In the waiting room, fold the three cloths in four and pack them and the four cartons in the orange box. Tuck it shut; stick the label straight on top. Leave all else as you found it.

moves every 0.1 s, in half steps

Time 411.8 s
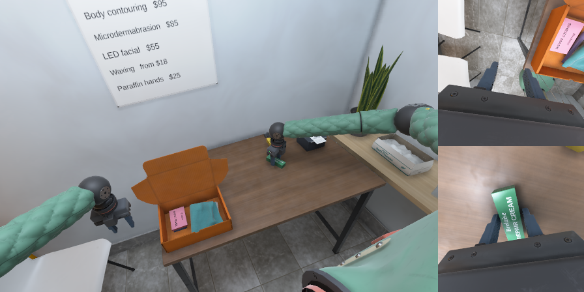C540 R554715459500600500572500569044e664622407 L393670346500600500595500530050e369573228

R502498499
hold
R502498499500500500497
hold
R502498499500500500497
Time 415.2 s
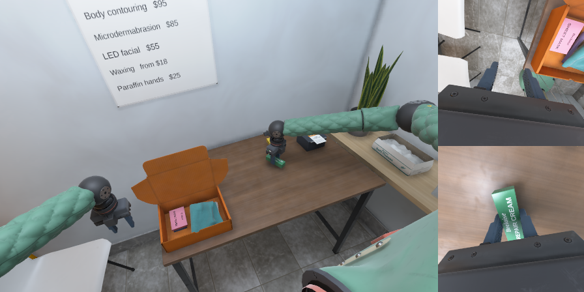C540 R552710454500600500574500567033e665620407 L393670346500600500595500530050e369572228

R468478437500512500500e480508505
R464476434500514500500
R462476433498514501500
R459474432498514501500
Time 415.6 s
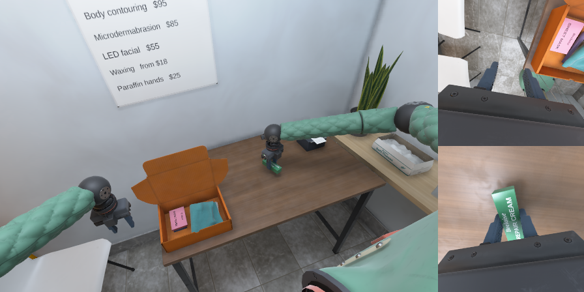C540 R544705441500600500580500559033e663621407 L393670345500600500595500530050e369572228

R460474433500514500500
R459476436500514500500
R459476438500514500500
R457476437500514500500e456512509
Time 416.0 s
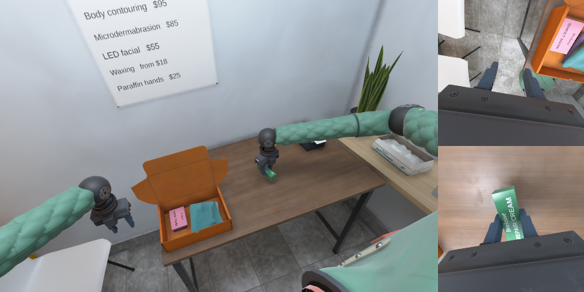C540 R535701428500600500586500551033e658624408 L393670345500600500595500530050e369572228

R456476439500514500500e455510509
R454476442498514501500e450512509
R454474440498510501500e448514509
R454472440500508500500e448514508
